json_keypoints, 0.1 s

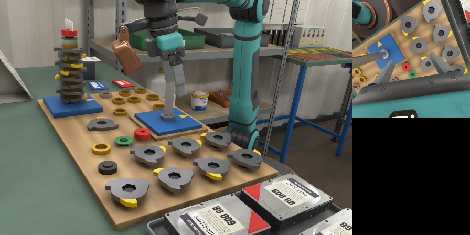R 562 422 1040, -27 2 -96, 8 100 0, 94. Camera 833 1107 1255, -35 -86 -38, -93 35 8
{"arm": {"points": [594.4, 419.3, 1155.9, 556.9, 364.9, 1040.7, 566.1, 478.3, 1040.3]}}

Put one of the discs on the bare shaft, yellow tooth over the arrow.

{"arm": {"points": [596.4, 442.6, 1080.5, 540.1, 391.8, 971.5, 554.2, 504.8, 971.0]}}
